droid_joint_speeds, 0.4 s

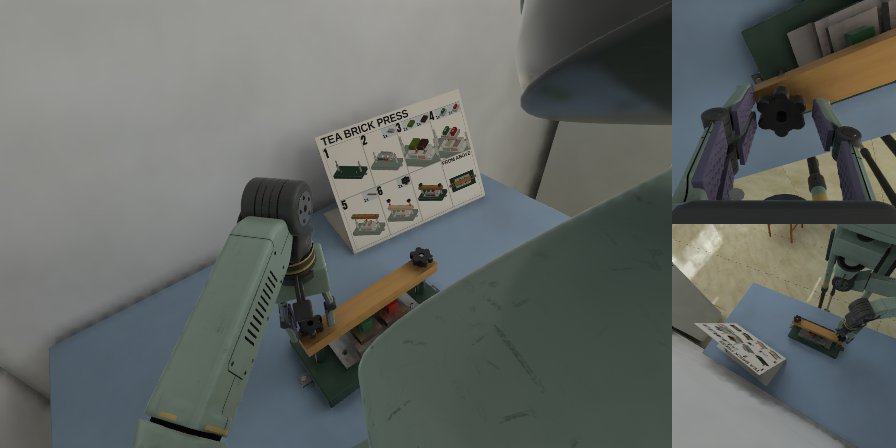R joints -98 98 62 135 64 103 153, 489 148 155, 1 0 -100, -25 -97 0, 51. Torso joints 618. Base. Camera 130 206 665, 71 -26 -65, -43 -89 -12

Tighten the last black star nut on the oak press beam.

[-0.12, 0.25, 0.10, -0.01, -0.10, -0.25, -1.13, 0.58, 0.000, 0.000, 0.000, 0.000]
